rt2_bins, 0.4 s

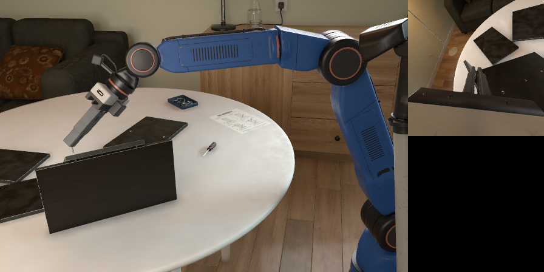R 620 762 974, 18 71 -68, 67 -59 -45, 7. Camera -438 981 1457, 79 -45 -43, -51 -86 -4

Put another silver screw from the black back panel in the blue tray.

0 130 128 131 128 128 128 241
